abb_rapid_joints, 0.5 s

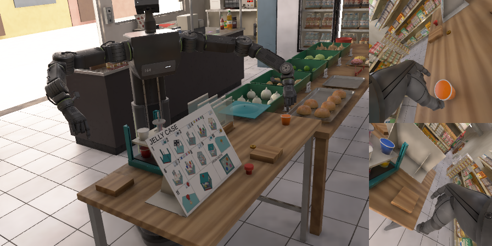R joints 100 69 -111 63 124 -51 -43, 574 -497 228, 0 1 -100, 91 43 0, 47, tips 13 -2 104, 13 80 105, 5 36 62, -8 34 55, -18 33 50. L joints 66 72 -91 53 137 -48 -72, 503 554 95, 0 0 -100, -87 50 0, 45, tips 13 0 104, 13 -78 105, 5 -37 62, -8 -34 55, -18 -33 50. Torso joints 776. Base. Camera 1938 -617 763, -86 35 -37, 40 91 -8
T_ROB_R: MoveAbsJ [99.5,68.6,-111.2,62.7,123.7,-50.9,-43.1], vmax, fine, tool0;
T_ROB_R: g_MoveTo 46.9;
T_ROB_R: Set_thumb [12.6,-1.5,104.1];
T_ROB_R: Set_index [12.5,79.6,105.2];
T_ROB_R: Set_middle [5.3,36.4,61.9];
T_ROB_R: Set_ring [-8.1,34.1,55.4];
T_ROB_R: Set_little [-18.0,32.5,49.9];
T_ROB_L: MoveAbsJ [65.8,72.0,-90.9,53.4,137.3,-47.8,-72.1], vmax, fine, tool0;
T_ROB_L: g_MoveTo 45.0;
T_ROB_L: Set_thumb [12.7,0.1,104.5];
T_ROB_L: Set_index [12.6,-78.4,105.3];
T_ROB_L: Set_middle [5.1,-36.6,62.5];
T_ROB_L: Set_ring [-8.1,-34.0,55.4];
T_ROB_L: Set_little [-17.9,-32.7,49.7];
Set_torso [775.8];
Set_base [0.0,0.0,0.0];

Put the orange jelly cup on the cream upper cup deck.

T_ROB_R: Set_thumb [12.4,-1.5,104.1];
T_ROB_R: Set_index [13.2,79.7,105.1];
T_ROB_R: Set_middle [5.4,36.4,62.0];
T_ROB_R: Set_ring [-8.0,33.8,54.6];
T_ROB_R: Set_little [-17.5,32.4,49.6];
T_ROB_L: MoveAbsJ [60.8,69.0,-89.3,49.8,140.9,-46.0,-76.3], vmax, fine, tool0;
T_ROB_L: g_MoveTo 39.4;
T_ROB_L: Set_thumb [12.7,-3.4,105.0];
T_ROB_L: Set_index [12.6,-74.9,105.8];
T_ROB_L: Set_middle [5.1,-36.6,61.5];
T_ROB_L: Set_ring [-8.1,-34.0,55.2];
T_ROB_L: Set_little [-17.6,-33.0,48.9];
Set_base [0.1,0.0,0.0];
